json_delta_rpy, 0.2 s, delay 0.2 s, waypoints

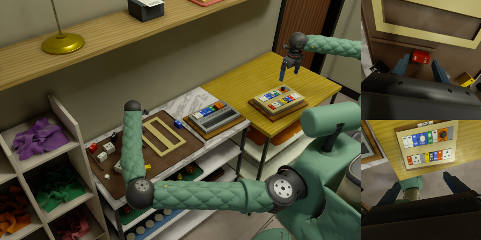R 539 -347 1105, 0 0 -100, 0 -100 0, 110. L 790 489 896, 0 0 -100, -100 -2 0, 59. Base. Camera -345 1019 2130, 61 -43 -67, -58 -81 0

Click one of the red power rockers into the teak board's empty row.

{"right": {"position": {"x": -0.2, "y": -0.2, "z": 0.0}, "rotation": {"roll": 0.0, "pitch": -0.1, "yaw": 0.0}}, "left": {"position": {"x": 0.0, "y": 0.8, "z": -14.0}, "rotation": {"roll": -0.3, "pitch": 0.2, "yaw": -0.5}}, "base": {"forward": 0.0, "left": 0.1, "turn_left": 0.0}}
